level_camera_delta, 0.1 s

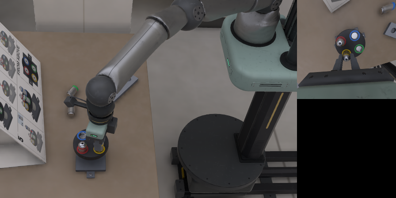R -32 1166 825, 0 100 0, 23 0 97, 23. Camera 1273, 7 76 65, 100 -9 0

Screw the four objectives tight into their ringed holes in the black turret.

R500500500500554500494
